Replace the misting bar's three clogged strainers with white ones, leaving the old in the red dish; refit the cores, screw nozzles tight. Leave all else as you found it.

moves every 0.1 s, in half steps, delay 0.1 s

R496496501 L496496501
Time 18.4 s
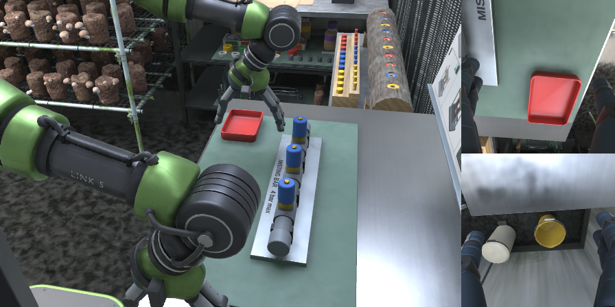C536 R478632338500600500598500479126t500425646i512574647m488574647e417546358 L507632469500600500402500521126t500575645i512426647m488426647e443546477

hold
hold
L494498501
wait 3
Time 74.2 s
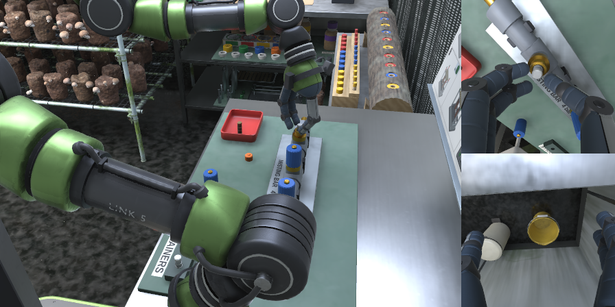C536 R491632325500600500598500479126t500425646i512574647m488574647e430546345 L533626454497600504553505415016t500517645i512481646m488486646e438563471

L498482500
L494472501
L487468502
L467474504t500503500i500497500m500496500
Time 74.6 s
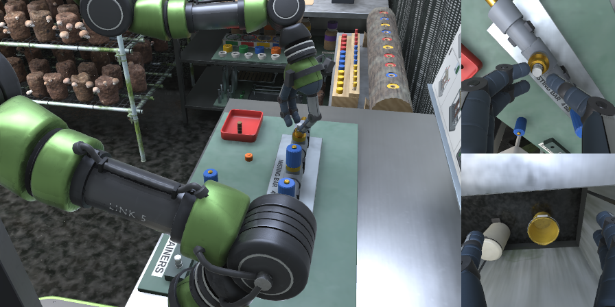C536 R491632325500600500598500479126t500425646i512574647m488574647e430546345 L533624454497600504553505415018t500518645i512482646m488483646e438563471

L439480510
L412492513498500500500t500503500
L396502516
L396524514498500500500
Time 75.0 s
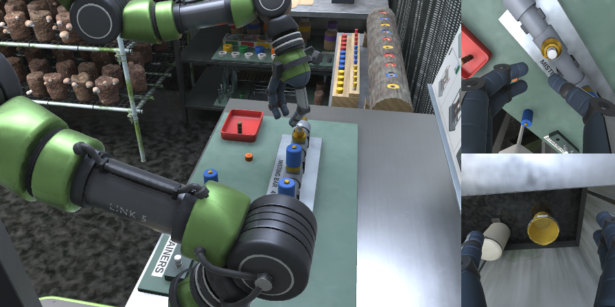C536 R491632325500600500598500479126t500425646i512574647m488574647e430546345 L525620455497600504553505415024t500521645i512480646m488480646e430568472

L408550512
L431576510
L456594507
L475590504500500500500
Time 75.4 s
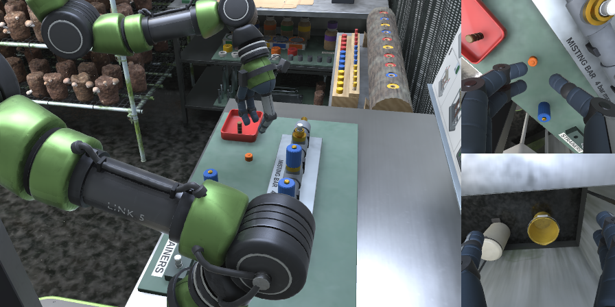C536 R490632325500600500598500479126t500425646i512574647m488574647e430546345 L509627457498600503553504415025t500522646i512479646m488480646e414575473

L487570502
L494542501
L496518501
hold
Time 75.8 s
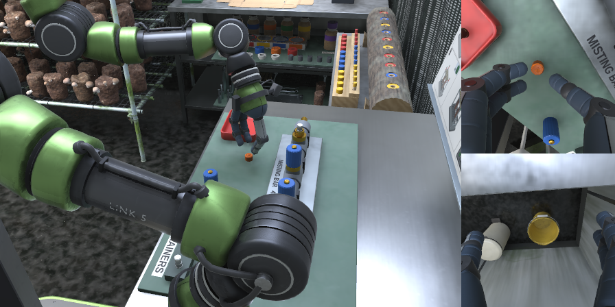C536 R491632325500600500598500479126t500425646i512574647m488574647e430546345 L506639458498600503553504415025t500522646i512479646m488480646e411576473

hold
hold
hold
L498510500
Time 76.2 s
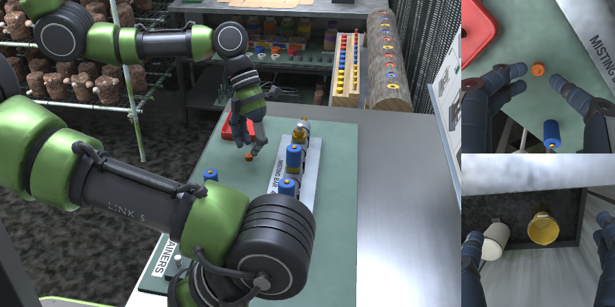C536 R491632325500600500598500479126t500425646i512574647m488574647e430546345 L506641458498600503553504415025t500522646i512479646m488480646e411576473

L498522500
L496532499
L498532500t500496500i500504500m500503500
L498522500t500495500i500510500m500509500
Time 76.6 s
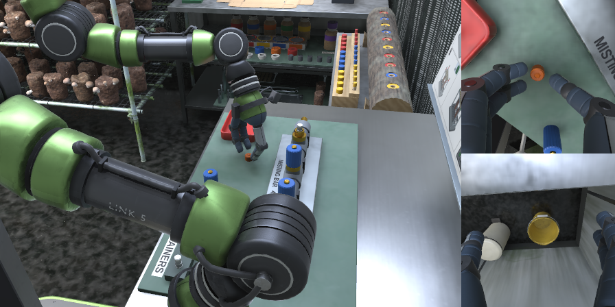C536 R491632325500600500598500479126t500425646i512574647m488574647e430546345 L506644458498600503553504415025t500522646i512479646m488480646e411576473

Lt500495500i500504500
Lt500495500i500505500m500504500
Lt500495500i500503500m500503500
Lt500498499i500502500m500501500
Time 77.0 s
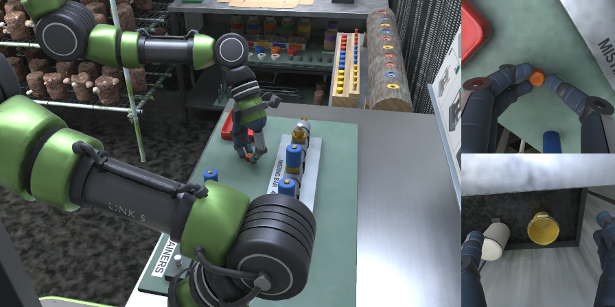C536 R491632325500600500598500479126t500425646i512574647m488574647e430546345 L506647457498600503553504415012t500516646i512486647m488487646e412576473

Lt500496498i500503499m500503499
hold
Lt500496499i500504499m500504499
hold
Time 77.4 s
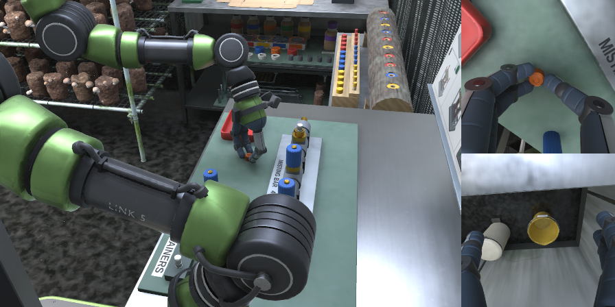C536 R491632325500600500598500479126t500425646i512574647m488574647e430546345 L506647457498600503553504415010t500514645i512487647m488488646e412576473

hold
L498484502
L498468502
L500438500
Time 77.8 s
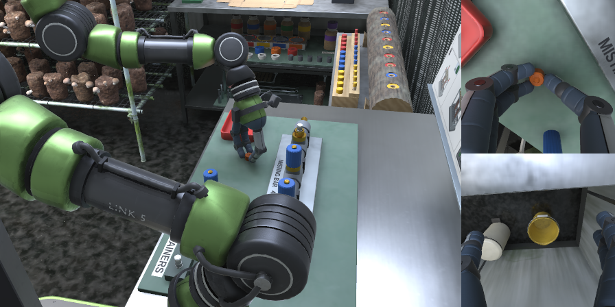C536 R491632325500600500598500479126t500425646i512574647m488574647e430546345 L506646458498600503553504415010t500515645i512487647m488488646e412576473

L504414499
L517398497
L535396496
L564408493
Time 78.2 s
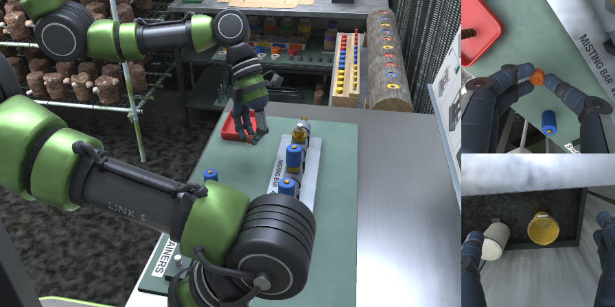C536 R491632325500600500598500479126t500425646i512574647m488574647e430546345 L507632457498600503553504415010t500515645i512487647m488488646e412576473

L591428492
L609456491
L612478489
L591490492
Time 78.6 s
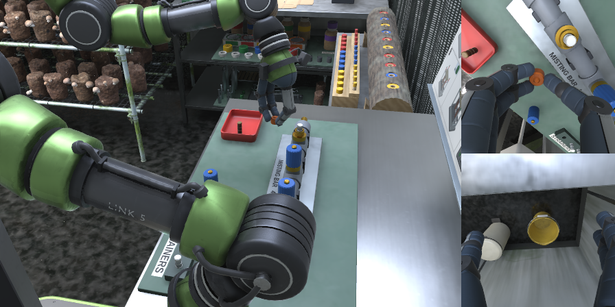C536 R491632325500600500598500479126t500425646i512574647m488574647e430546345 L520621456498600503553504415010t500515645i512487647m488488646e426570472

L562494493
L531496497
hold
hold
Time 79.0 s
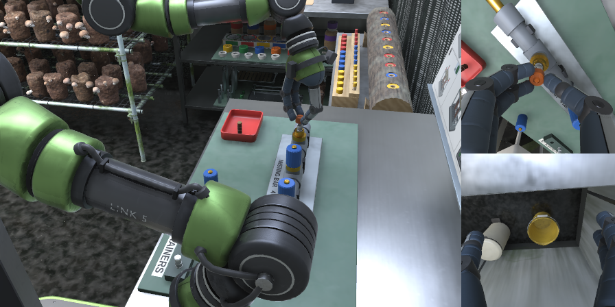C536 R491632325500600500598500479126t500425646i512574647m488574647e429546345 L534620455497600503553504415010t500515645i512487647m488488646e438562472

hold
hold
hold
hold
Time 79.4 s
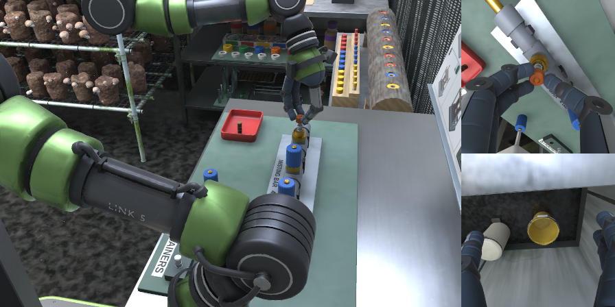C536 R491632325500600500598500479126t500425646i512574647m488574647e430546345 L534620455498600503553504415010t500515645i512487647m488488646e439562472

L496506499
L496512499
L496516499
L498516500t500497499m500502499
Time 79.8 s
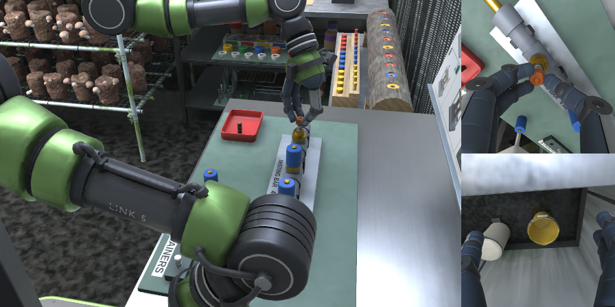C536 R491632325500600500598500479126t500425646i512574647m488574647e430546345 L534621455498600503553504415010t500515645i512487647m488488646e439562471

Lt500499500i500501500m500501500
L498506500t500501500i500499500m500499500
Lt500502500i500498500m500498500
Lt500503500i500496500m500496500
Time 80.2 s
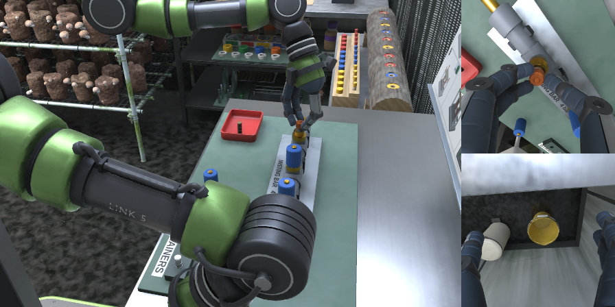C536 R491632325500600500598500479126t500425646i512574647m488574647e430546345 L534624455498600503553504415011t500515646i512487647m488488647e439562471

Lt500505500i500495500m500495500
Li500494500m500493500
Lt500503500
hold
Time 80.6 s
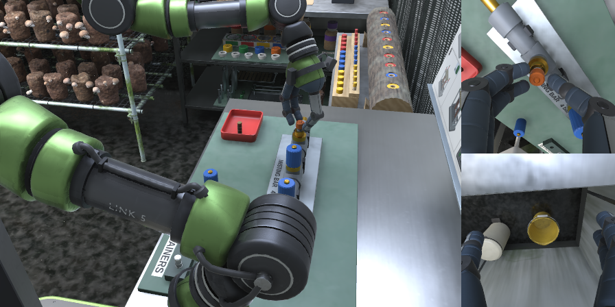C536 R491632325500600500598500479126t500425646i512574647m488574647e430546345 L534624454498600503553504415020t500520646i512482647m488483646e439562471

L498492502t500501500
L498482502
L494474499
L489472496
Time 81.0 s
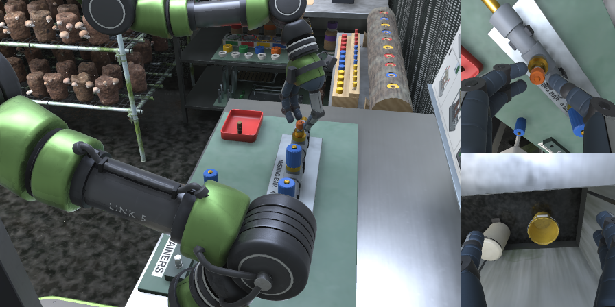C536 R491632325500600500598500479126t500425646i512574647m488574647e430546345 L534622455498600503553504415025t500521646i512479647m488480646e439562471

L473474489502500500500t500507500i500494500m500493500
L451480479506500503500
L425486467511500506500
L402492454514500511500t500502500m500498500
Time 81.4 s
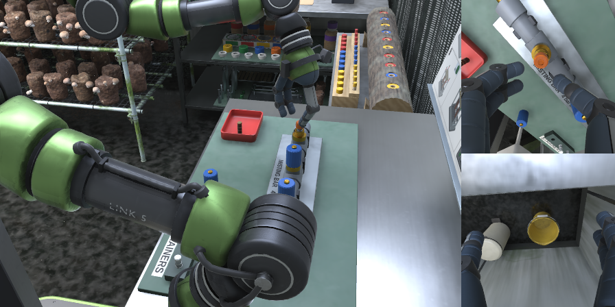C536 R491632325500600500598500479126t500425646i512574647m488574647e430546345 L529619452497600505553506415035t500527646i512475647m488474646e436564471

L389496448518500511500
L385498447520500514500
L383500447520500514500
L385502447520500514500
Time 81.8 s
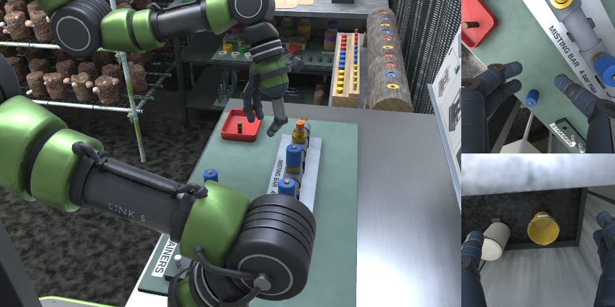C536 R491632325500600500598500479126t500425646i512574647m488574647e430546345 L511618444491598516552518416038t500528646i512474647m488473646e423571467

L387514450518500513500
L395530453518500511500
L412548460514500511500
L434566470
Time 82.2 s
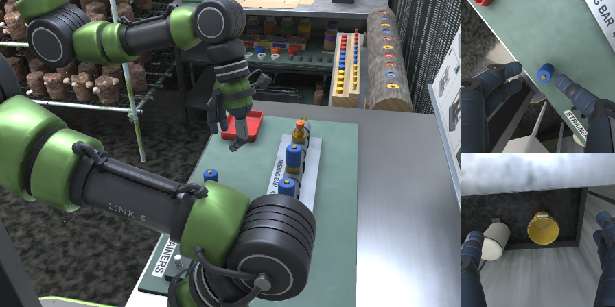C536 R491632325500600500598500479126t500425646i512574647m488574647e430546345 L492621436484595526550531419038t500528646i512474647m488473646e412575464

L458568483
L479558494
L490536498
L496518501
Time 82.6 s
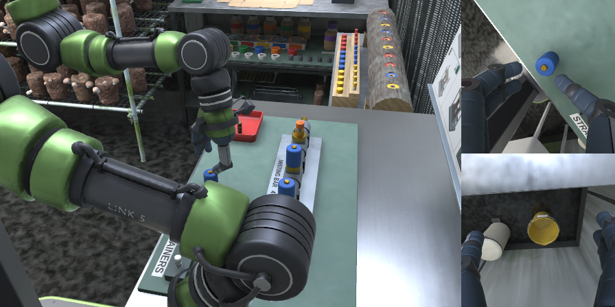C536 R491632325500600500598500479126t500425646i512574647m488574647e430546345 L485632433482594529549534420038t500528646i512474647m488473646e407577464

hold
hold
hold
L498508502
L499520504
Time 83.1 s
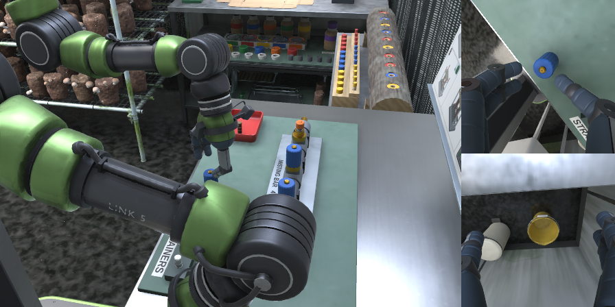C536 R491632325500600500598500479126t500425646i512574647m488574647e430546345 L485633433482594529549534420038t500528646i512474647m488473646e406577464

L497536504
L497548504
L498546502
L498538502t500495500i500505500m500504500
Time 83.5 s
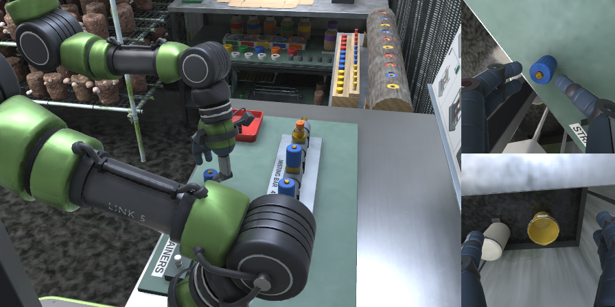C536 R491632325500600500598500479126t500425646i512574647m488574647e430546345 L485638433482594529549534420038t500528646i512474647m488473646e406577464

L498522502t500489500i500506500m500510500
L498510502t500494500i500506500m500506500
Lt500494500i500506500m500505500
Lt500498499i500503499m500501499
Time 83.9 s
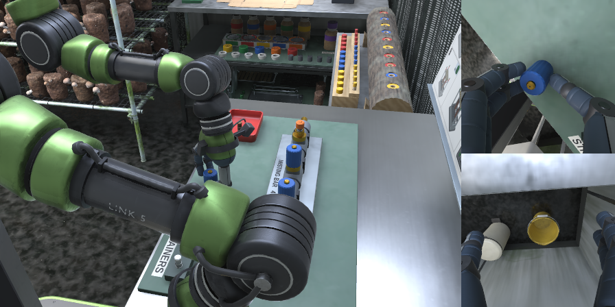C536 R491632325500600500598500479126t500425646i512574647m488574647e430546345 L485644433482594529549534420027t500522646i512478647m488478647e406577464

Lt500493498i500505498m500505499
Lt500489496i500508497m500508498
Lt500489496i500509497m500508498
Lt500489496m500508497
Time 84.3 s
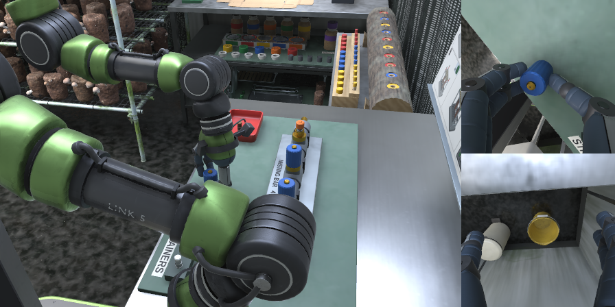C536 R491632325500600500598500479126t500425646i512574647m488574647e430546345 L485644433482594529549534420023t500520645i512479647m488480646e406577464

hold
hold
Lm500508498
hold
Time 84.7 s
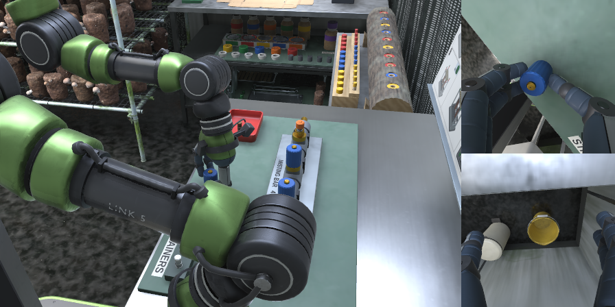C536 R491632325500600500598500479126t500425646i512574647m488574647e430546345 L485644433482594529549534420022t500519645i512480646m488480646e406577464

L500500502
hold
hold
hold
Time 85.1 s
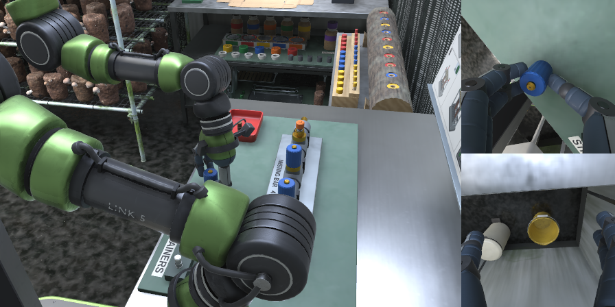C536 R491632325500600500598500479126t500425646i512574647m488574647e430546345 L485644433482594529549534420022t500519645i512480646m488480646e406577464

L498488502
L498472502
L498446502
L500422502502498500500
L506404503
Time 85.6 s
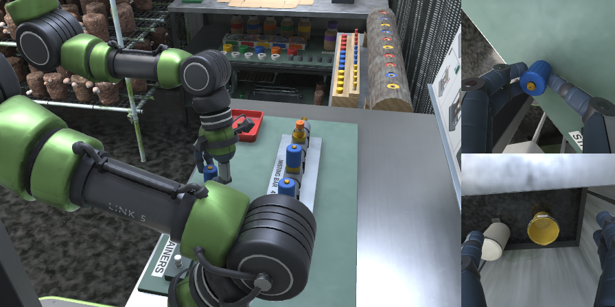C536 R491632325500600500598500479126t500425646i512574647m488574647e430546345 L485640433482594529549534420022t500519645i512480646m488480646e406577464

L515398507
L534402516500500500500
L554414526
L581434536498500500500
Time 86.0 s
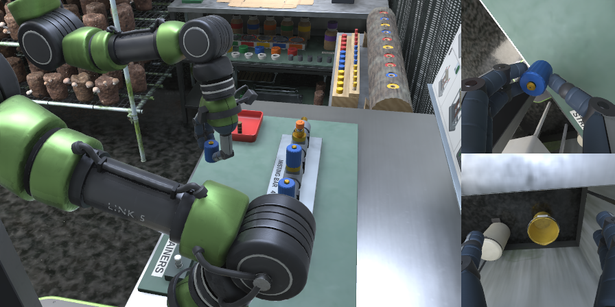C536 R491632325500600500598500479126t500425646i512574647m488574647e430546345 L487624434482594529550534420022t500519645i512480646m488480646e409576464

L600456546
L611476550498500498500
L615490553498500498500
L617496553
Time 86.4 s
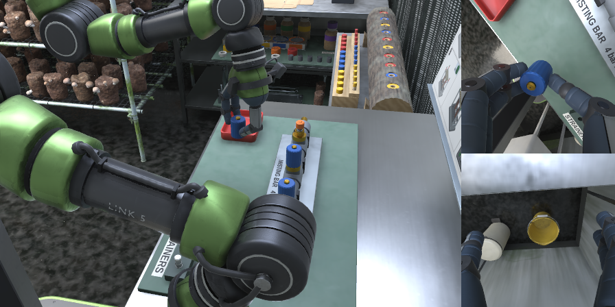C536 R491632325500600500598500479126t500425646i512574647m488574647e430546345 L503615441482594528550533420022t500519645i512480646m488480646e422571463

L615498553498500498500
L607498549
L596498545496500497500
L573498535
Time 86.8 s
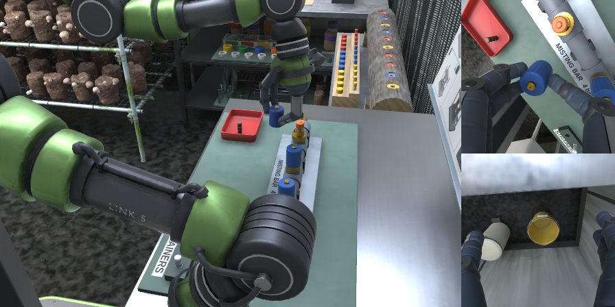C536 R491632325500600500598500479126t500425646i512574647m488574647e430546345 L523615449482595527550533420022t500519645i512480646m488480646e439562464

L548496525
L524496512
hold
hold
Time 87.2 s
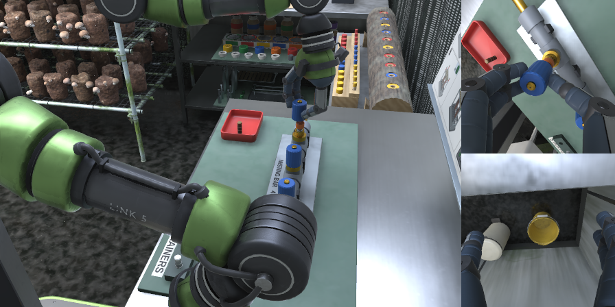C536 R491632325500600500598500479126t500425646i512574647m488574647e429546345 L534615454483595526551531420022t500519645i512480646m488480646e448554465

L498498500500500498500
hold
hold
L496506499500500498500
